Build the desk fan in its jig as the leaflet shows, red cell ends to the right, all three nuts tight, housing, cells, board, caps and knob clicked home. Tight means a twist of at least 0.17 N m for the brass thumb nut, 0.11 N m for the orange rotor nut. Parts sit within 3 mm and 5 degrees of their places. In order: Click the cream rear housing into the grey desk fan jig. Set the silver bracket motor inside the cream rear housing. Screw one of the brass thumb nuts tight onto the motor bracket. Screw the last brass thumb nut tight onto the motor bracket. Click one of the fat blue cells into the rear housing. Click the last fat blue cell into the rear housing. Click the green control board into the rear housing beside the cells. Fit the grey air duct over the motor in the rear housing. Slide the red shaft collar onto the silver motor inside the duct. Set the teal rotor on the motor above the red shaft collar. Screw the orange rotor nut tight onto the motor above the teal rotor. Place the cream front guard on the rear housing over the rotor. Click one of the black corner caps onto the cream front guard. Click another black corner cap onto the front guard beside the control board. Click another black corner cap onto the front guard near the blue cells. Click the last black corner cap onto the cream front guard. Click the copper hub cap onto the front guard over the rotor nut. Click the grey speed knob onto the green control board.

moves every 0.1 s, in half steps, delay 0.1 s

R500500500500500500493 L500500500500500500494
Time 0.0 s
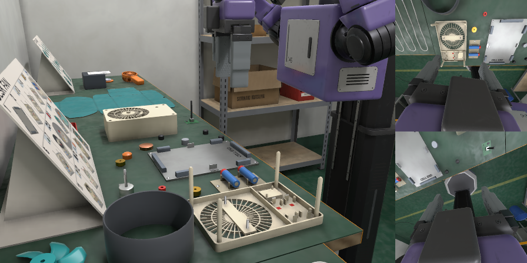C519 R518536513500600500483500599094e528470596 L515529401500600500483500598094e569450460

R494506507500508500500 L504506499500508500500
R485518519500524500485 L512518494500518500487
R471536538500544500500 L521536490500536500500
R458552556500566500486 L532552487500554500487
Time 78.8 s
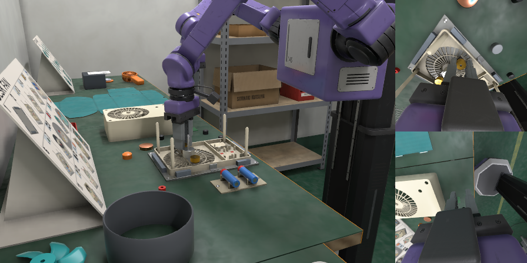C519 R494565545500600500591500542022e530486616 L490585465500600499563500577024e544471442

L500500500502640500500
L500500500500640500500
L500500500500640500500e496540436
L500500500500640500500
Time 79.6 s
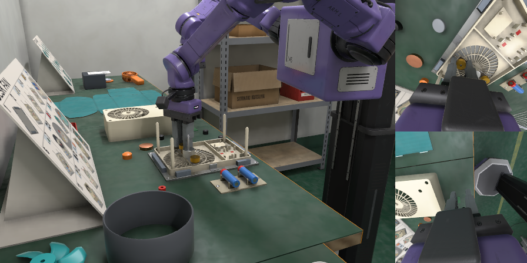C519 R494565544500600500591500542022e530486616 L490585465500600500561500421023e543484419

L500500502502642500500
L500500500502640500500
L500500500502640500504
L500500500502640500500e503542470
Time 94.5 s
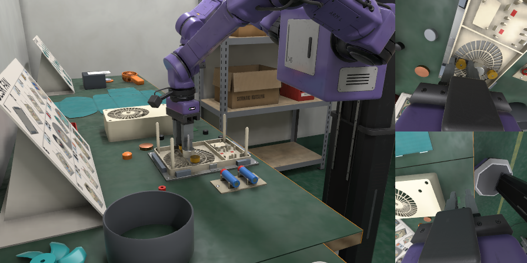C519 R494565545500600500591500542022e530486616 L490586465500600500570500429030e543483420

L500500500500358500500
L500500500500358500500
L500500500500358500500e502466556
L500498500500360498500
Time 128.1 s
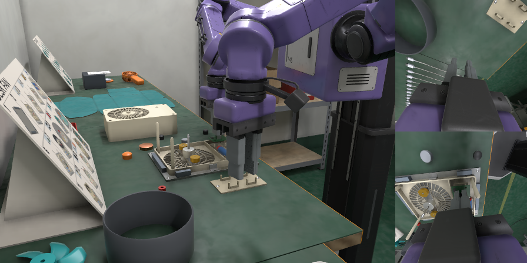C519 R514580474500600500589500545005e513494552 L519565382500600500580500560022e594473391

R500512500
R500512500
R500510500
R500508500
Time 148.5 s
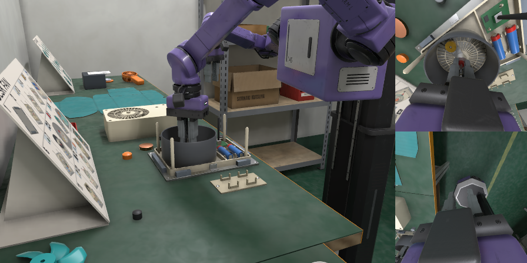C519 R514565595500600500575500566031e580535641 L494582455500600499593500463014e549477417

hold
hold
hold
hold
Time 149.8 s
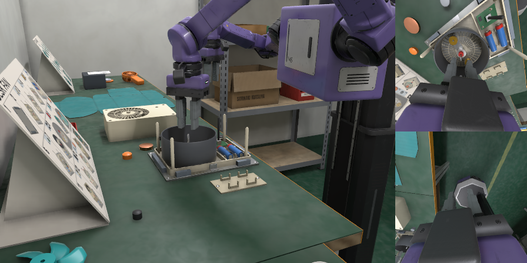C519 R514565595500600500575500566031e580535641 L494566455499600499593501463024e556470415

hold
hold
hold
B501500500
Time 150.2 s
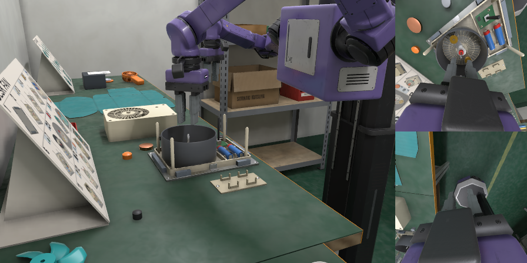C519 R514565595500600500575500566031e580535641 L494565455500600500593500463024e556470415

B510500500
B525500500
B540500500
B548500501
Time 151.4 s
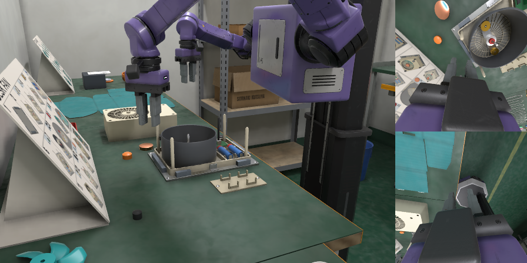C519 R490565591500600500575500567031e556535637 L470565451500600500593500463024e531470411

hold
hold
L503498497500498500500
L499500477500490500500
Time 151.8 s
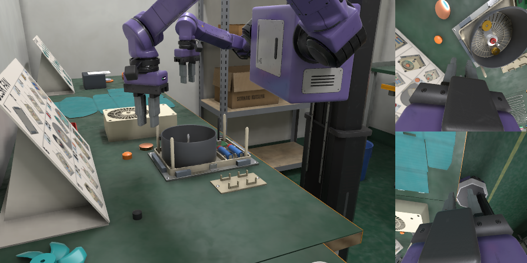C519 R490565591500600500575500567031e556535637 L470565451500600500593500463024e531470411

L495502452502480498504
L493500414504464499500
L491500387506452499500
L489500368506444501500
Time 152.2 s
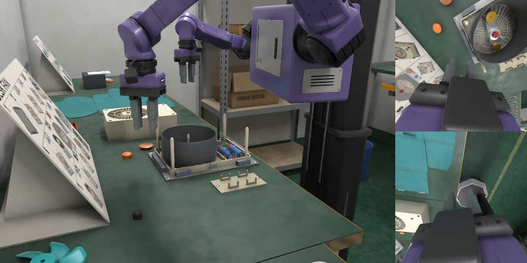C519 R490565591500600500575500567031e556535637 L468565439500600502598500480028e535471405

L486500363506440499505e536518451
L483500361506436499500e531520456
L483502361506432499503e525522463
L480502362506428501500e517520469
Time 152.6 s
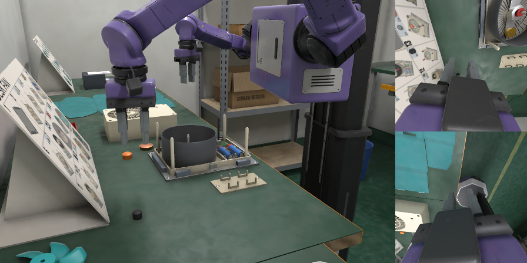C519 R490565591500600500575500567031e556535637 L466565415499600506598500518036e541474397

L476500363505424503503e512520476
L472500364505420503500e502522482
L469502366505420505503e495526487
L469502382505426505500
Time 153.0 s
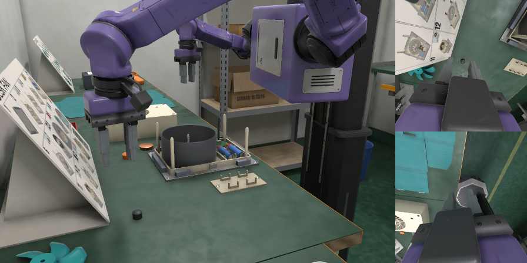C519 R490565591500600500575500567031e556535637 L461565391494599509579500561042e542478394

L473504404503434505500
L476504427503446505500
L478506442501452504504
L473510438501444506500
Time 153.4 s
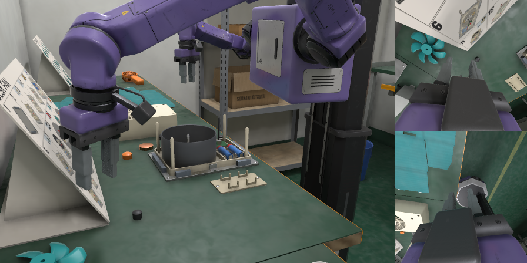C519 R490565591500600500575500567031e556535637 L457566376488599508553500585046e539482393

L464514426503430507500
L457520420502418509500
L452528421502414511500
L450538431500412510500
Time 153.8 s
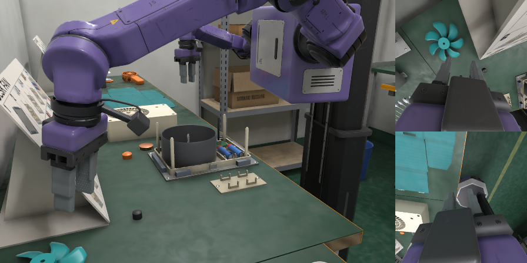C519 R490565591500600500575500567031e556535637 L451569365483598503517500599046e534486394

L451548444498414510500
L458546458496428507500
L468538470496446507500
L481522483499470504500
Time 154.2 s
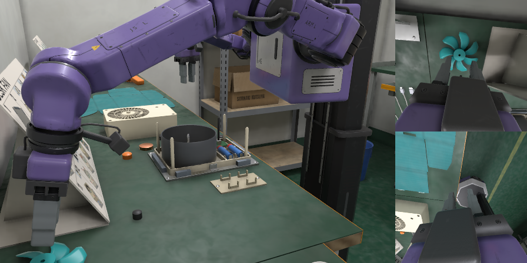C519 R490565591500600500575500567031e556535637 L443576355479597493469500595046e525496398

L492510492500486502500
hold
hold
hold
L498516500
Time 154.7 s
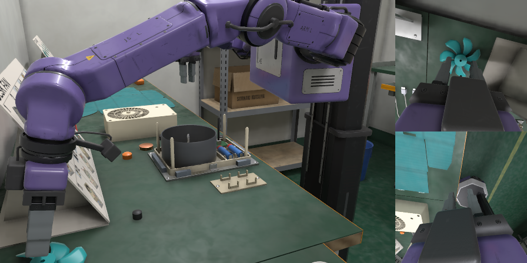C519 R490565591500600500575500567031e556535637 L442578354478597490460500592046e523500400

L498532500498500502500
L498542500
L498540500
L498534500
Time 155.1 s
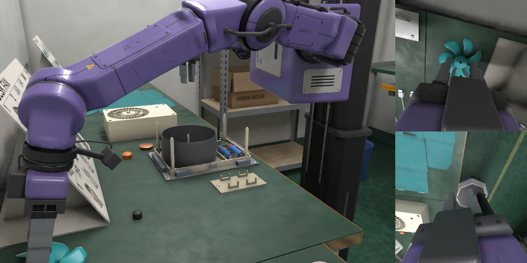C519 R490565591500600500575500567031e556535637 L441582354478597490460501592046e522502400

L500524500
L500516500
L500506500
hold
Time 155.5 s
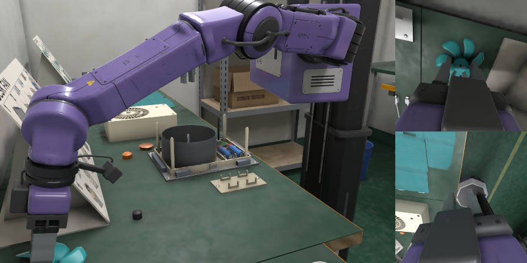C519 R490565591500600500575500567031e556535637 L441587354478597489460501592046e521506400

L500500500500502500460
L500500500500502500460
L500500500500500500463
hold
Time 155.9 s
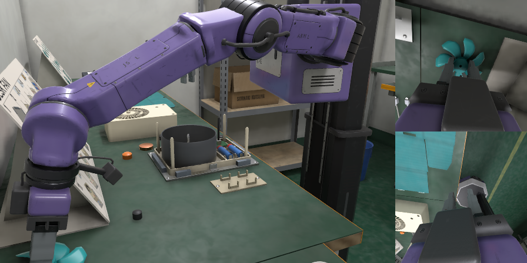C519 R490565591500600500575500567031e556535637 L441588354478597490460501592035e521506400

hold
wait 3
L504480501
L510460500
L520452501
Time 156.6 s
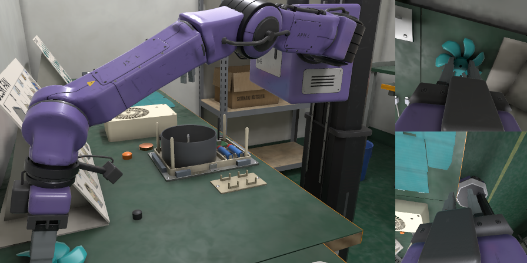C519 R490565591500600500575500567031e556535637 L441585354477597489460501592035e522503400

L534458506
L553466512
L567468519e557412482
L586464536
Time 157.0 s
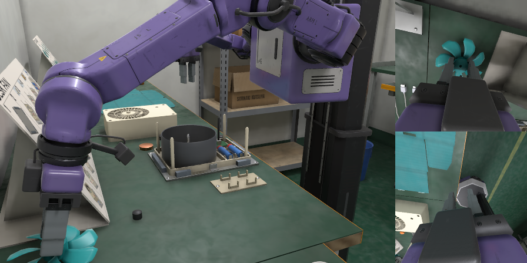C519 R490565591500600500575500567031e556535637 L449578355477597489460501592035e528490398

L596460557
L598458576
L590458590
L579462602
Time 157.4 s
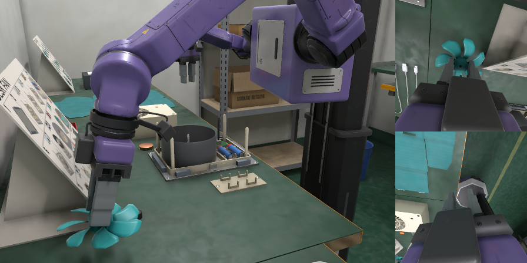C519 R490565591500600500575500567031e556535637 L465571367477597489460501592035e541471400

L572466609
L562468615
L555468617
L550470622
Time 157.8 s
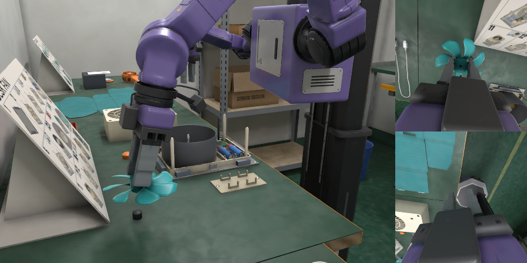C519 R490565591500600500575500567031e556535637 L476566386477597489460501592035e549457412

L545472625
L541476626
L535478627
L532482620
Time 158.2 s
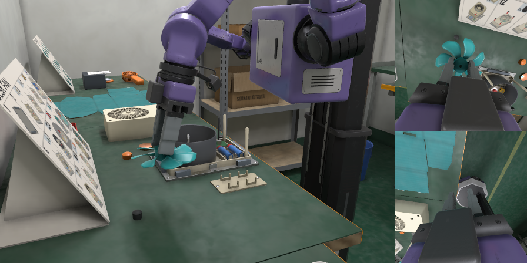C519 R490565591500600500575500567031e556535637 L484561407477597489460501592035e554448426

L526486611e523478561
L521492589e516486545
L515498569502502498500e512492521
L510502556e514502466
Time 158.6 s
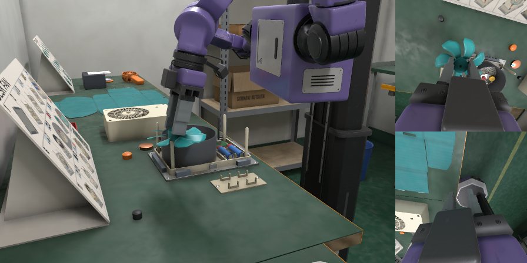C519 R490565591500600500575500567031e556535637 L488559424478597489460501592035e558445436

L508502553e514510438
L506500553e511510445
L507498557e504504482
L512498583e496496518
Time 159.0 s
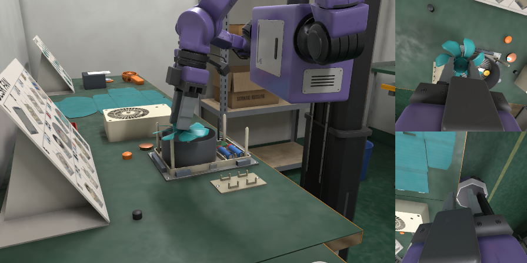C519 R490565591500600500575500567031e556535637 L489560432478597490461501592035e560446429

L517500606e492492543
L518508609500500500500e487492558
L515516594e480496559
L511532560e472502549
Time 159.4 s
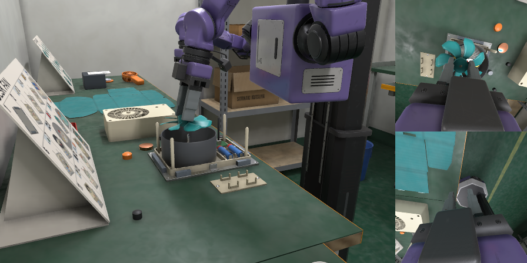C519 R490565591500600500575500567031e556535637 L492560449478597489460501592035e558445435

L505540530
L502534509
hold
L500504500
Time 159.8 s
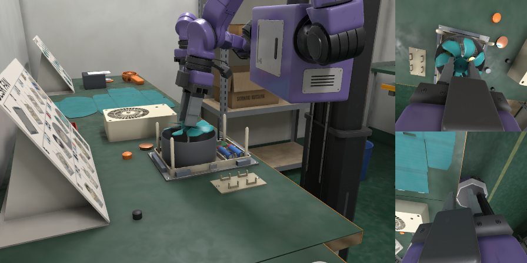C519 R490565591500600500575500567031e556535637 L493566454478597490461501592035e553446443

hold
hold
hold
L498504500
L500510500
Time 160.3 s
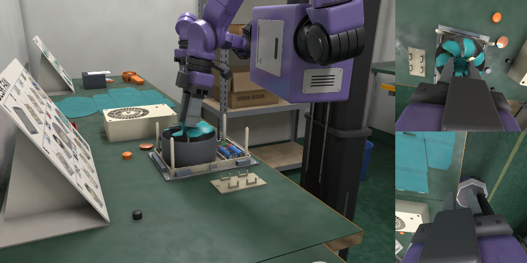C519 R490565591500600500575500567031e556535637 L493566454478597490461501592035e553446443

L500514500502500500500
L500514500
L498512500
L500512500
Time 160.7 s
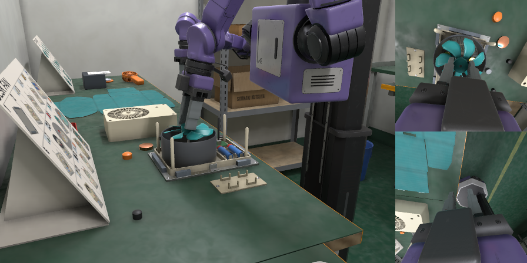C519 R490565591500600500575500567031e556535637 L493568455478597491461500592035e551447444

L500514500
L500514500
L500514500
L500514500
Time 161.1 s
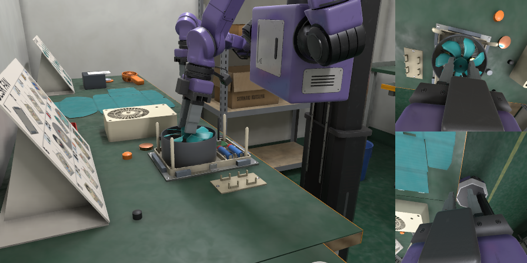C519 R490565591500600500575500567031e556535637 L493571454478597491461500592035e549447446

L500514500
L500514500
L500514500
L500514500
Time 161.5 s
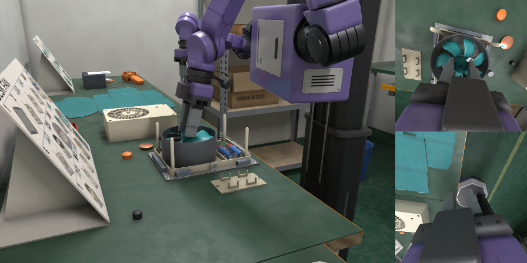C519 R490565591500600500575500567031e556535637 L492573454478597491461500592035e547448448

L500512500
L500512500
L500512500500500500510
L500512500
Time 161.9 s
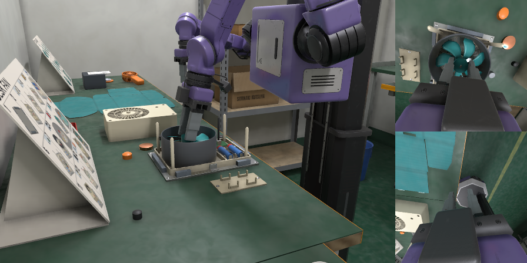C519 R490565591500600500575500567031e556535637 L492575454477597491461500592040e545449449

hold
hold
hold
L500476500
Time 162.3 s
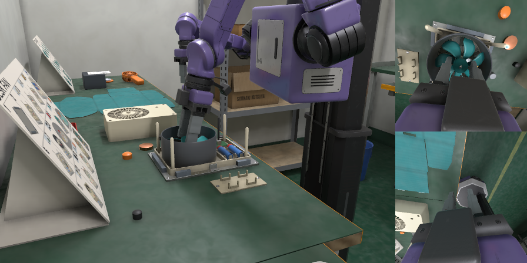C519 R490565591500600500575500567031e556535637 L492577455478597491461500592045e544450450

L494454501500500498497
L470434505501500494500
L446430510504500491500
L434446512505500489500e482514434
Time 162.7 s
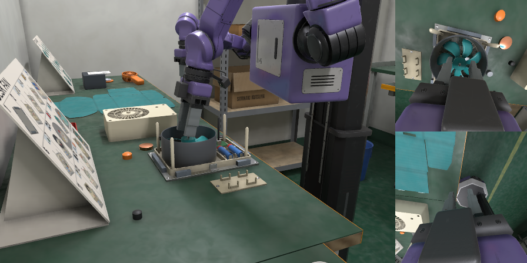C519 R490565591500600500575500567031e556535637 L490569455479597491461500592042e548448441

L436468510504500491500e468520454
L434488512505500489500
L427498514505498489497
L425502514505500489500
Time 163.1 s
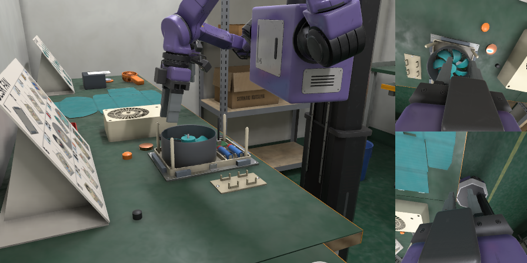C519 R490565591500600500575500567031e556535637 L478563457486599494461500592042e540453434

L431506513504500491500
L440522511504500491500
L442542511504500491500
L436568512504500491500
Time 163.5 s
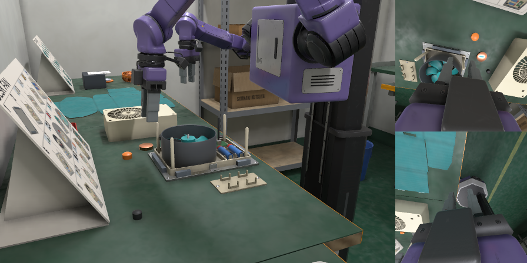C519 R490565591500600500575500567031e556535637 L467565459493600496460501592039e530460434

L427584514504500491500
L433580513506500491500
L448562511504500493500
L470534505503500497500
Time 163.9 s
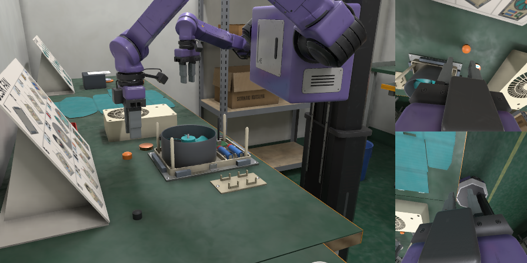C519 R490565591500600500575500567031e556535637 L455578462499600499460501592039e517475436

hold
hold
hold
hold
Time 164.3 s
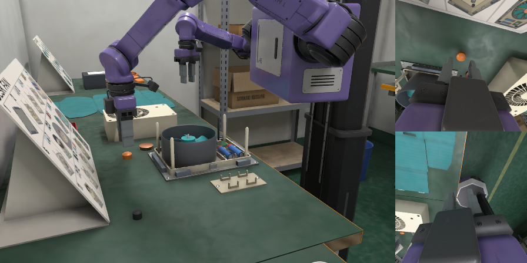C519 R490565591500600500575500567031e556535637 L452581462500600500460500592039e515477437

L498518498e495512493
L498534498
L498544500
L498542500
